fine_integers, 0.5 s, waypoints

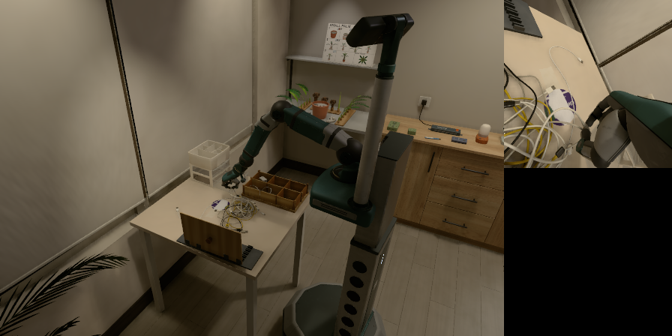R 677 19 94, 2 -27 -96, 92 38 -8, 1, tips 18 34 106, 19 56 108, 6 45 63. Base. Camera -329 1239 1151, 50 -70 -51, -82 -58 0
67723,1948,9441,16274,24713,-3158,132,1791,3438,10630,1851,5647,10779,644,4493,6259,0,0,0

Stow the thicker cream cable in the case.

65433,2252,16122,14298,26015,-4939,0,1847,4132,10296,1952,4839,10378,644,4497,6252,4,-1,-3
